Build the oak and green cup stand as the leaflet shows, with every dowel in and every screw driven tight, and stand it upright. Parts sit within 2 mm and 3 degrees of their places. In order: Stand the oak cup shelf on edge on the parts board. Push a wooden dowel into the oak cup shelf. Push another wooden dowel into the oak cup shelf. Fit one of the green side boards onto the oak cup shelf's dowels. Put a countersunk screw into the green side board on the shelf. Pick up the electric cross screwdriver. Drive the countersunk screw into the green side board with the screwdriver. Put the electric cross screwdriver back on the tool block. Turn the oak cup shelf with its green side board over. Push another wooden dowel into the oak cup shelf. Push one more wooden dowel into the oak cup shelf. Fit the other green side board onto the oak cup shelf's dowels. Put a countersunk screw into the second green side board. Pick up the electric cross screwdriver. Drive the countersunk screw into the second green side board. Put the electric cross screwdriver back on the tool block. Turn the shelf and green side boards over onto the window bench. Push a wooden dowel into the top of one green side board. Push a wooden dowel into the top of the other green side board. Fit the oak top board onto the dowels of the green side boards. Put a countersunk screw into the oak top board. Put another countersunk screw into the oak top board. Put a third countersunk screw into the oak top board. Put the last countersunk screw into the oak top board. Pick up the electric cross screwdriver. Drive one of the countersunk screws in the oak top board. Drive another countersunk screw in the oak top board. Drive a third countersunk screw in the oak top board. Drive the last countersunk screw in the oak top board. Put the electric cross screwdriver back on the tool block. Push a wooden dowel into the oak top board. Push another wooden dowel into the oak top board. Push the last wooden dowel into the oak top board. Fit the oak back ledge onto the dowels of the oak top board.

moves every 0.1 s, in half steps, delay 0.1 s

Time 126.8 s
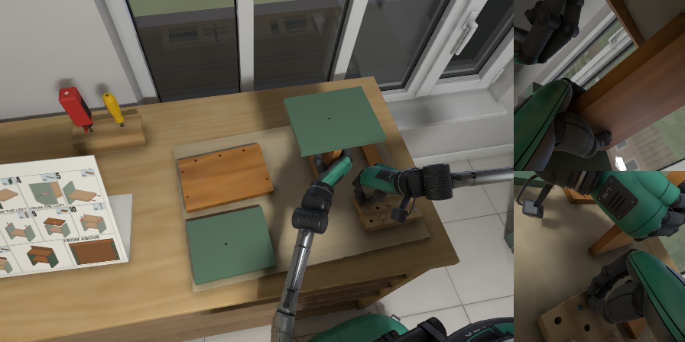C560 R570704349500600500425500567001t515538624i524553625m507555625r491540565l479539559e675648335 L546682378476493597403500476014t515469624i521440626m504439626r488440622l471441609e511696246

R500476500
R500468500e501482503
R498468499e502480504
R500470500
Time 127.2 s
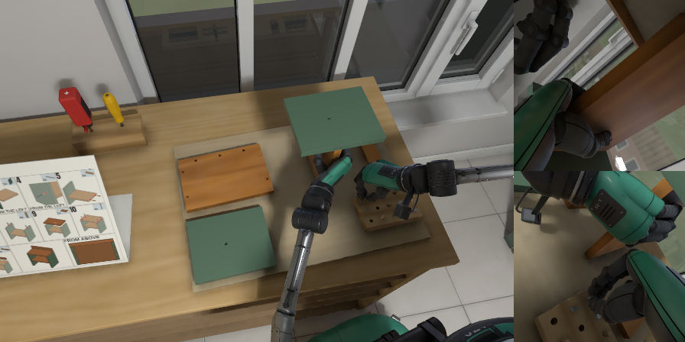C560 R570699349500600500425500566001t515538624i523552626m507555625r491540565l478539558e675646336 L546682378476493597403500476014t515469624i521440626m504439625r488440622l471441609e511696246

R500472500
R500480500m500499500
hold
Ll501502500
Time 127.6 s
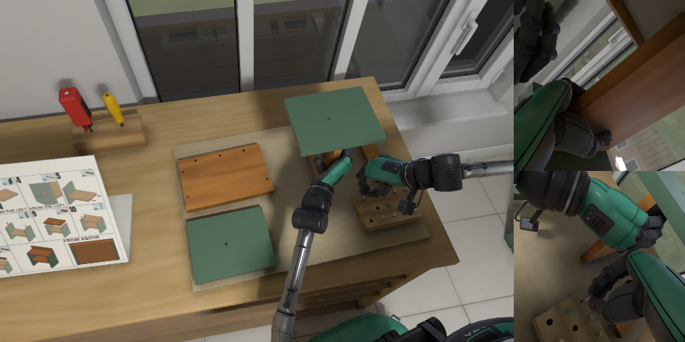C560 R570694349500600500425500567001t515538624i523552626m507555625r491540565l478539558e675643336 L546682378476493597403500476014t515469624i521440626m504439625r488440622l472441609e511696246

hold
hold
hold
hold
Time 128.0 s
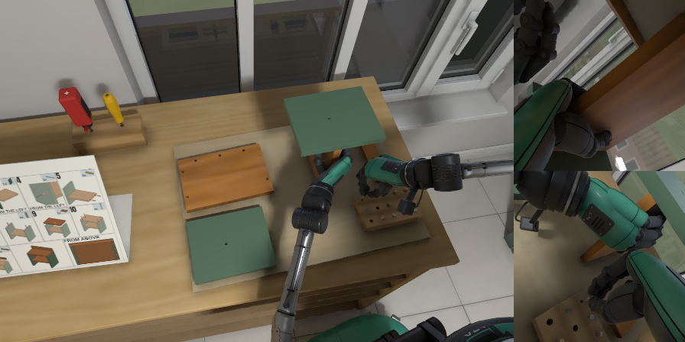C560 R570694349500600500425500567001t515538624i523552626m507555625r491540565l478539558e675643336 L546682378476493597403500476014t515469624i521440626m504439625r488440622l472441610e511696246

R498472499
R499442494
R497418483
R496410473
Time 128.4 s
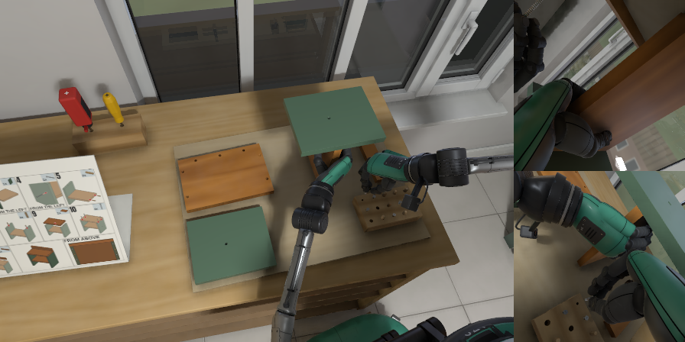C560 R570688349500600500425500567001t515538624i523552626m507555625r491540565l478539558e675641336 L546682378476493597403500476014t515469624i521440626m504439625r488440622l472441610e511696246

R493404471e484458506
R489406476500500500500e481454507
R479408496
R468414515
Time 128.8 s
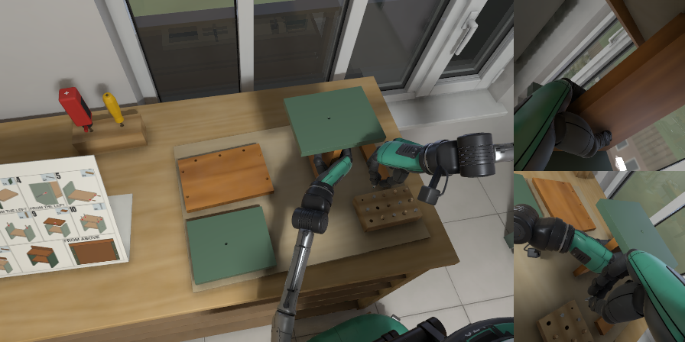C560 R568667343500600500425500567001t515538624i523552626m507555625r491540565l478539558e672633337 L546682378476493597403500476014t515469624i521440626m504439625r488440622l472441610e511696246

R459416537
R454418549
R452420555
R452422555e441460502
